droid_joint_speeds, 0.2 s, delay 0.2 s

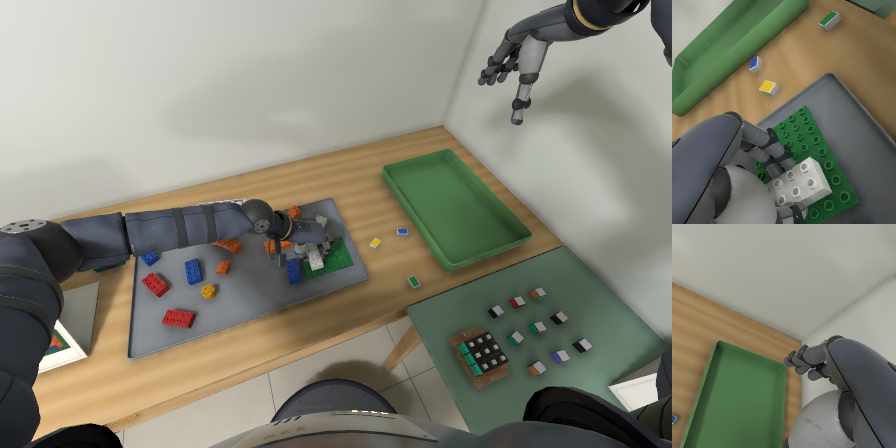R joints 78 57 -43 109 -112 101 -141, 531 -299 434, 0 0 -100, 100 0 0, 96, tips 15 -12 123, 21 106 124, 4 106 125, -13 107 122, -28 104 102. L joints 66 32 -100 91 80 -32 -16, 488 27 34, -1 -2 -100, -29 96 -2, 26, tips 15 -24 124, 24 -65 125, 6 -65 125, -10 -43 56, -22 -42 51. Torso joints 713. Camera 121 -5 666, 59 -4 -80, -7 -100 0

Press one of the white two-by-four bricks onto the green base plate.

[0.00, -0.01, 0.00, -0.01, 0.00, 0.00, -0.01, 0.00, 0.000, 0.000, 0.000, 0.000, 0.000, 0.000, 0.000, 0.000, 0.000, 0.000, 0.000, 0.000, 0.000, 0.000, 0.000, -0.04, -0.02, 0.00, -0.05, 0.02, 0.03, -0.05, 0.88, 0.000, 0.000, 0.000, 0.000, -0.005, 0.006, -0.003, 0.007, -0.005, 0.000, 0.000, 0.000, 0.000, 0.000, 0.000, -0.002]
